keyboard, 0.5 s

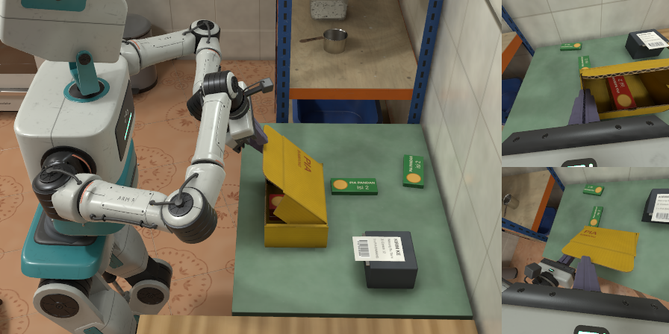R 12 989 1244, 34 85 40, 12 38 -92, 0. L 60 1131 1347, 75 66 -2, -2 -1 -100, 2. Base. Camera 2083, -1 66 76, 100 1 0

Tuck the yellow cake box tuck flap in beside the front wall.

R> a10 f31 w2 L> x2
